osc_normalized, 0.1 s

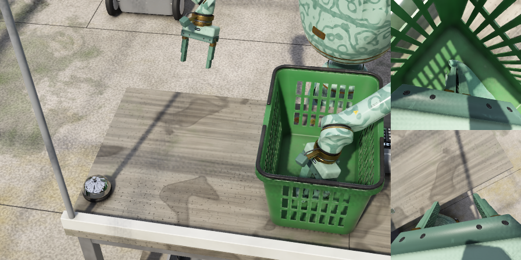R 524 -150 123, 37 21 -90, 49 -87 -1, 79. L 542 419 54, 28 -8 -96, -25 -97 1, 3. Camera 1307 1166 1301, -36 -62 -70, -84 54 -5

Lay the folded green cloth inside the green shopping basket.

[0.000, 0.000, 0.000, 0.000, 0.000, 0.000, -0.45, 0.010, 0.002, -0.006, 0.004, 0.005, -0.091, 0.95]
